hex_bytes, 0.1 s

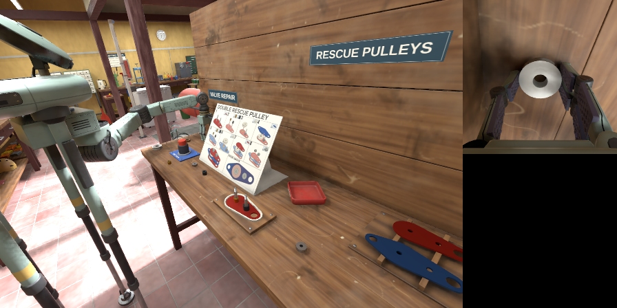R -189 449 1249, 0 100 0, -68 0 -73, 55. Base. Camera 467, -4 42 91, 100 8 0

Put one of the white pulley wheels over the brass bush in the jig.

7F97F67618008008009ED800800800
